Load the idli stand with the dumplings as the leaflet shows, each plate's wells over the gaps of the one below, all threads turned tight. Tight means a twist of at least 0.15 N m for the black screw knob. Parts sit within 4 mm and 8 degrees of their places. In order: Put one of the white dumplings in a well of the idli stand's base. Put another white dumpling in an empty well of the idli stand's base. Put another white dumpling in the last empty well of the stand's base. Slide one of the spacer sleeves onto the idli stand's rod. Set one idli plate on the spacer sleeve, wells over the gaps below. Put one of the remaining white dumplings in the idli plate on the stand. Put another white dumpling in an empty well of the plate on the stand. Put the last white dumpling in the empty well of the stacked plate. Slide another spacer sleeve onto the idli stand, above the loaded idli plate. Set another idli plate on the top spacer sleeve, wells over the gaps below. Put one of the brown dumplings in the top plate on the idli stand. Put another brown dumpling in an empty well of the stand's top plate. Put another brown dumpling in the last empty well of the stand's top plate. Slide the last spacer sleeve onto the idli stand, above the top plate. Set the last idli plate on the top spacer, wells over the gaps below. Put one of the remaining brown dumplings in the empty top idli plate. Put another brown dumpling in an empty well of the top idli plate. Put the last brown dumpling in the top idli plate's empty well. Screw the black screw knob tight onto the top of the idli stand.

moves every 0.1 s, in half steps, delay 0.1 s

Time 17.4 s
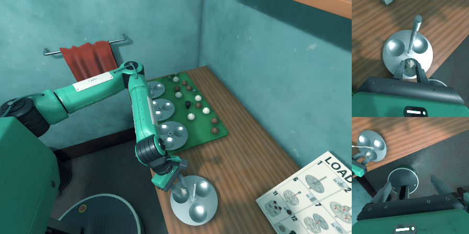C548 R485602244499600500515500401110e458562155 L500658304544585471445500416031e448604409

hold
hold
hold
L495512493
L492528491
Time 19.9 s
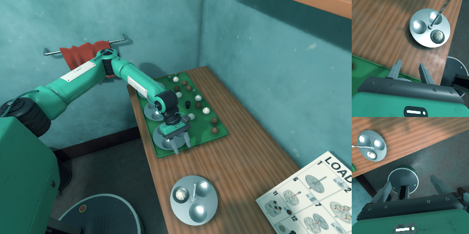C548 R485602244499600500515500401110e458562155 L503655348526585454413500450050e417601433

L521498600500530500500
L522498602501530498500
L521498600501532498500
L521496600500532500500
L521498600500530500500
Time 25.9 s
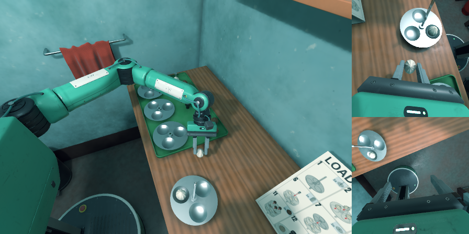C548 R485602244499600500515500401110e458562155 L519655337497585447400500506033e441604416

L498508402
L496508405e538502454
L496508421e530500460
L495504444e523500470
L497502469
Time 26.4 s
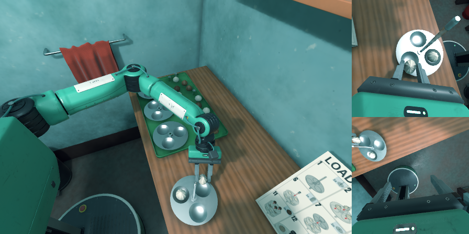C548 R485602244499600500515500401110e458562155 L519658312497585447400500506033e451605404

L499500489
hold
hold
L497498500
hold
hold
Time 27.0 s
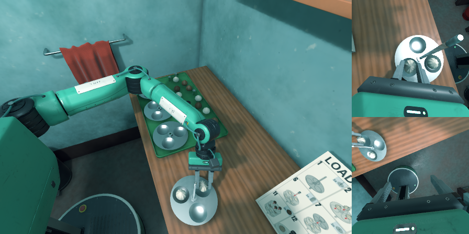C548 R485602244499600500515500401110e458562155 L519658307497585447400500506033e453605402

L496500502
hold
L499498502
hold
hold
L499512502
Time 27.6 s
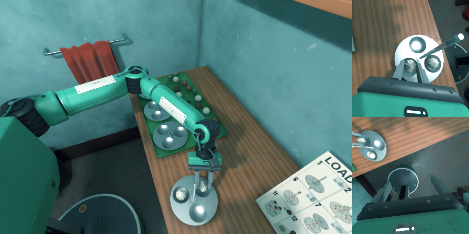C548 R485602244499600500515500401110e458562155 L519659307497585447400500506033e453605402

L497526503
L497532503
L499526502500500500503
L497514500
L497502500500500500504
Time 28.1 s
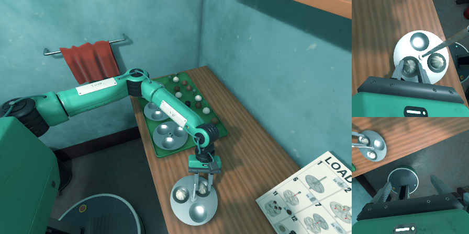C548 R485602244499600500515500401110e458562155 L519665308497585447400500506036e453608402

hold
L497498500500500500507
hold
L499496504
L501490521
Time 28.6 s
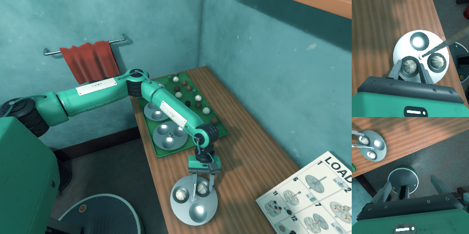C548 R485602244499600500515500401110e458562155 L519665308497585447400499506047e453609402

L501480543498498499500
L503474562498486499500
L505472575500474500500
L509472580500466500500
L509476580500464500503
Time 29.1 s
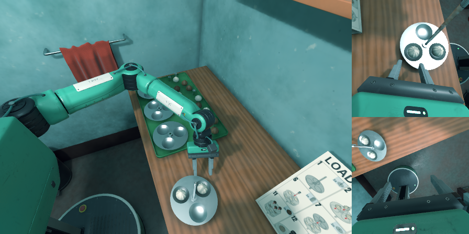C548 R485602244499600500515500401110e458562155 L520660323504585447400500492047e447606410

L510480581500462500500e460476542
L512484580500462500500e462482536
L513486581500462500500e462486533
L515490582500462500500e462492530
L515494585501462498500e464496527
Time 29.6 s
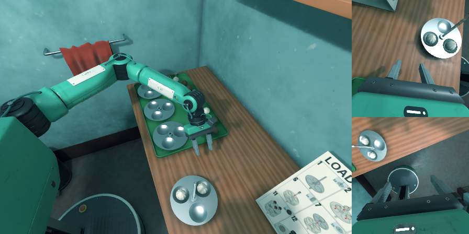C548 R485602244499600500515500401110e458562155 L524655345522585451409500458050e434601422

L515498585503462500500e467492524
L516498584500462500500e471494520
L516498584500464500500e472496518
L516498587500462500500e473494517
L515498585500462500500
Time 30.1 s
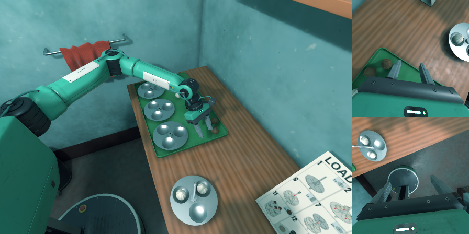C548 R485602244499600500515500401110e458562155 L529655369538585462430500429050e424599429

L516498584503462500500
L515498585503462500500
L515498585500462500500
L514498587500464500500
L512498586501464498500
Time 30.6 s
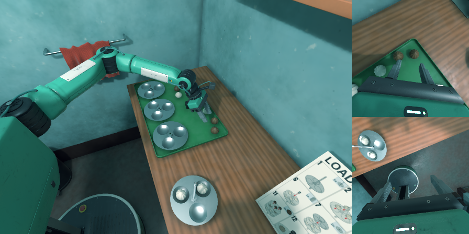C548 R485602244499600500515500401110e458562155 L534655392548585478460499408050e418598433

L512498586501462498500e496494502
L513498581500462500500e504490498
L511500574500466500500
L507512550503478500500
L502522525503488500500
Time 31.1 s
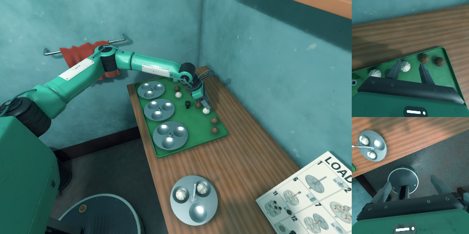C548 R485602244499600500515500401110e458562155 L537656414553585495492499400050e416597434

L499516507
hold
hold
L498496499
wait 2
L500496497
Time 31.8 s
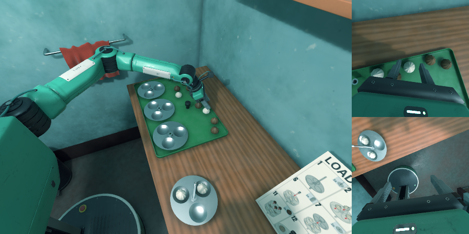C548 R485602244499600500515500401110e458562155 L538659416553585497495500400050e417598434

hold
hold
hold
L497512497
L495528496
L495536496
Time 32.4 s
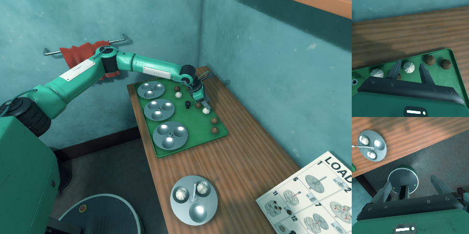C548 R485601244499600500515500401110e458562155 L538660416553585497495500400050e417598433

L496536499
L497530500
L498524499
L498512499
hold
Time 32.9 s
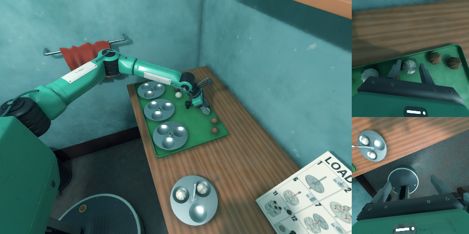C548 R485602244499600500515500401110e458562155 L537669416553585497495500400050e418602433

hold
L498498499500500500497
L498498499
hold
L497496497500500500497
hold
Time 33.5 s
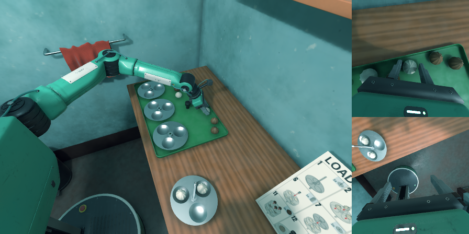C548 R485602244499600500515500401110e458562155 L537670416553585497495500400047e418602433

L498498499500500500497
hold
L498498499500500500497
hold
hold
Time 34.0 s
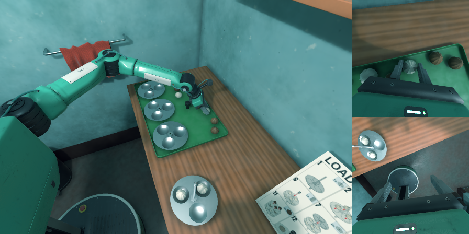C548 R485602244499600500515500401110e458562155 L537670416553585497495500400040e418602433

L498484499500500500497
L498464499
L497440497
L497416495501496498497
L493404484500494500500e500462500
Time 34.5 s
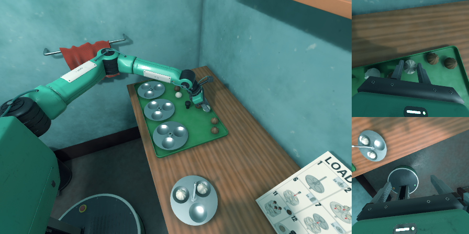C548 R485602244499600500515500401110e458562155 L537663416553585497495500400037e417600434

L487404466500494500500e497460500
L481418445500492500497e498466499
L475438427500492500500e507474495
L471460413500492500500e507482495
L467480405500492500500e515486492
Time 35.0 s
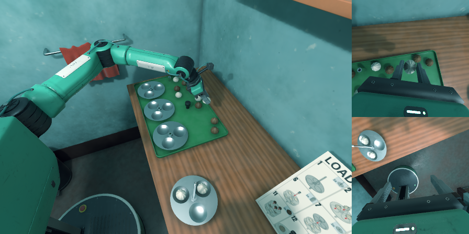C548 R485602244499600500515500401110e458562155 L533641405553585501501500400035e415591434

L467494402500494500497e520486488
L467500402500494500500
L465502401500494500500
L465504401500494500500
L464504402499494502500
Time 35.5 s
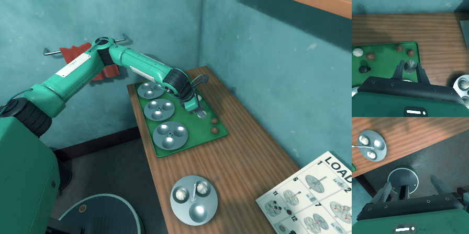C548 R485602244499600500515500401110e458562156 L525639378553584504508500400033e419587431

L464502402499494502500
L465502401500494500500e551486464
L467502402500494500500
L465502401500496500500
L464502402500496500500
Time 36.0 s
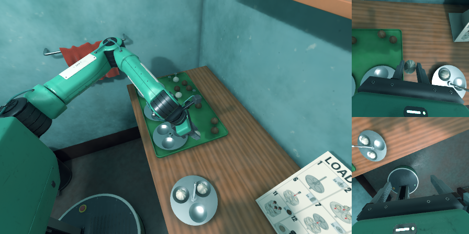C548 R485602244499600500515500401110e458562156 L515640351553585507514500401033e432585423

L466502404500494500500e561490442
L467502402500494500500e565488432
L465502401500494500500e564492426
L464504402500494500500e561496423
L466502404500494500500e559498416
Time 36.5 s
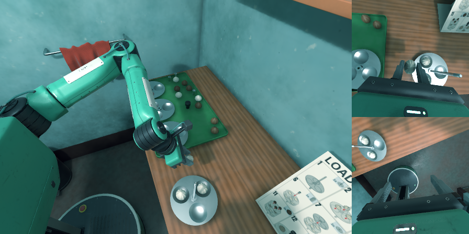C548 R485602244499600500515500401110e458562156 L506641324552585510519500402033e448582407

L466502404500494500500e555496415
L470506405500494500500
L476510404500494500500
L493522411500492500500
L525538427500490500500
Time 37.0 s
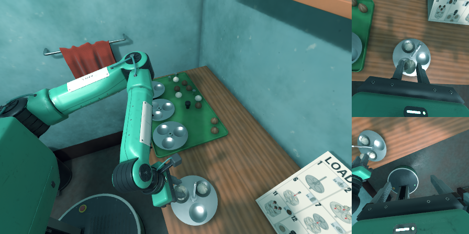C548 R485602244499600500515500401110e458562156 L498643298551585514525500403033e463582382

L548550454499490502500
L564552488498492499500
L564546511498496499500e505528491
L548532517e501516498
L528516513
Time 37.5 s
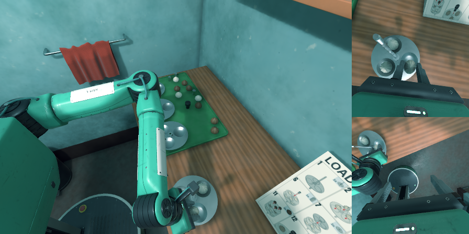C548 R485602244499600500515500401110e458562156 L511656287549585518533500406033e469590369

L511504509
hold
hold
hold
hold
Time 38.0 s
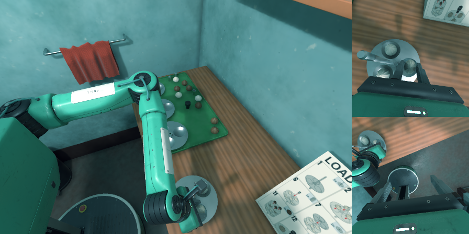C548 R485602244499600500515500401110e458562156 L515658289550585517533500406033e468591369

hold
L497498503
hold
L497498503
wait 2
L496514499
L494530498
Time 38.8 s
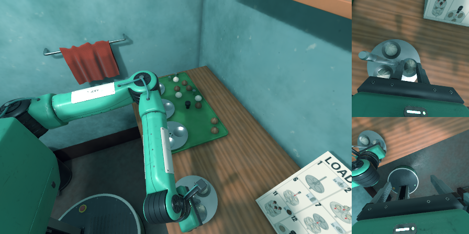C548 R485602244499600500515500401110e458562156 L514659289550585517533500406033e468591370

L494532501
L496526502500500500503
L499514502
L499502502500500500504
hold
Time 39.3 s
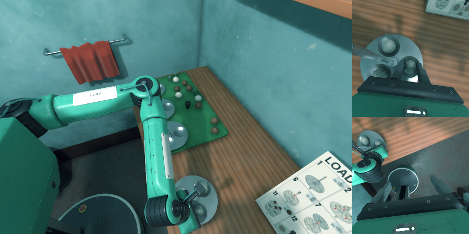C548 R485602244499600500515500401110e458562156 L514666289550585517533500406040e469596369

L497498500501500498507
hold
L494498501
L478490495
L458480488
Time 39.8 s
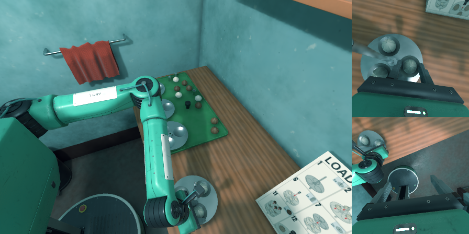C548 R485602244499600500515500401110e458562156 L513665289550585518533501406047e469596368

L433468483498504499500
L418462489500508500497
L425464524500512500500e488474539
L444470560499516502497e474470575
L475480589499514502500
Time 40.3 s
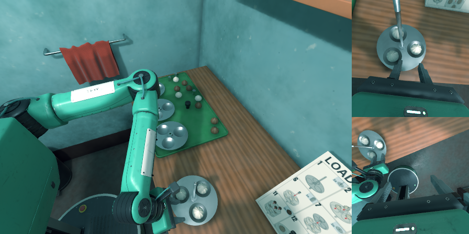C548 R485602243499600500515500401110e458562156 L496657290552584514526500403042e468591372

L501494602500512503497
L513498607502510501500
L515498607500510500497e437494604
L517498605500510500500e432496597
L517498605500510500497e427502590
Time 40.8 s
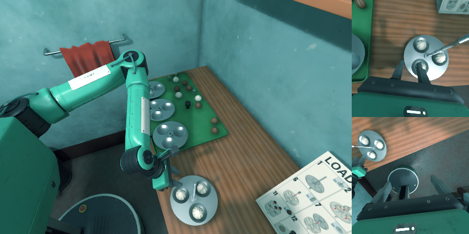C548 R485602244499600500515500401110e458562155 L497655317553585508515500401036e454588400

L517500605500510500500e421502588
L517498605500510500497e419502578
L516498602500510500500e420500568
L516498602500510500500
L518498603500510500500
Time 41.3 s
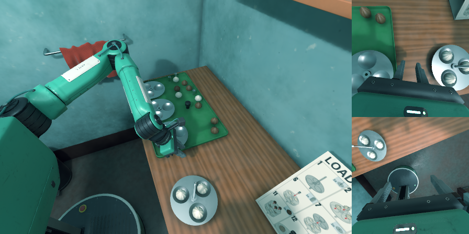C548 R485602244499600500515500401110e458562155 L503655346553585503505500400030e432588423

L516498602500510500500
L518498603500510500500e428502539
L518498603500510500500
L518498601500510500500
L516500602500510500500
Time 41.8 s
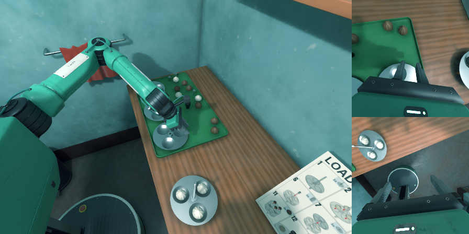C548 R485602244499600500515500401110e458562156 L508655374553585497495500400030e411589436

L516498602500510500500
L516498602500510500500e464502512
L518498601500510500500
L518498601501510498500
L516498602501510498500
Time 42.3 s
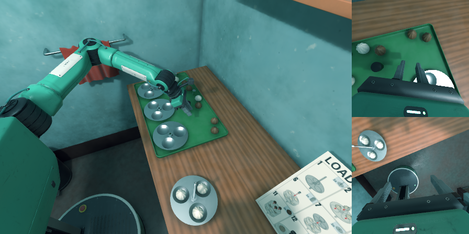C548 R485602244499600500515500401110e458563156 L513655403552585492486499401030e399591440

L516496602500510500500
L516498602500510500500
L516498602501510498500e510502498
L516498602501510498500
L518494601501510498500
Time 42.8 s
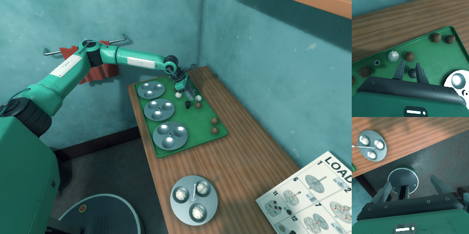C548 R485601244499600500515500401110e458562156 L518656431551585487476500403030e397594441

L517498598500510500500
L515500588500508500500
L510512560501506498500
L504520532
L501514511
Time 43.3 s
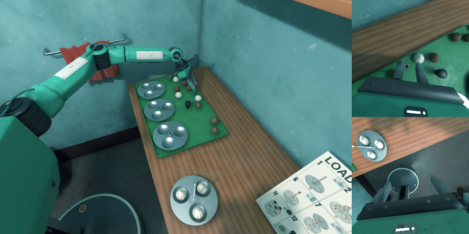C548 R485602244499600500515500401110e458562155 L523658454550585483469499405030e404597439

L499504502
hold
hold
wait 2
L498494496
L499494494
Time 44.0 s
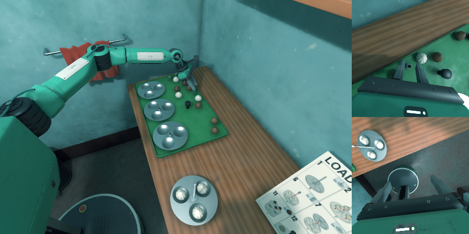C548 R485601244499600500515500401110e458562155 L523659455551585483469500405030e405598438

hold
hold
hold
L497512497
L496526499
L497532500
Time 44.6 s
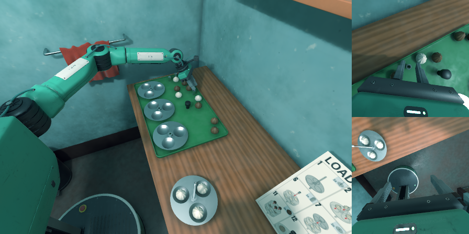C548 R485601244499600500515500401110e458562155 L523660454551585483469500405030e405599438

L498532499
L498528499
L497522497
L497510497
hold
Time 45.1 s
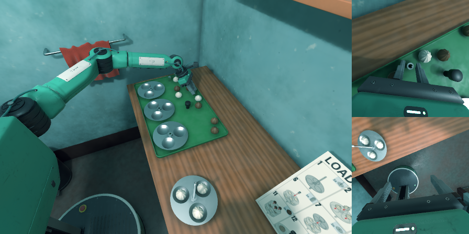C548 R485602244499600500515500401110e458562155 L523669454551585483469500405030e406602438

hold
L498496499502500501482
hold
hold
hold
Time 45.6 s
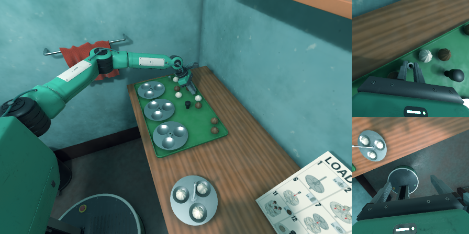C548 R485602244499600500515500401110e458562155 L523669454550585484469500405017e407602438

L500494497
L500476497500500500493
L498454493500502500504
L497430479500504500500e491472505
Re502498504 L494420461500508500500e486466504
L491432433500510500500
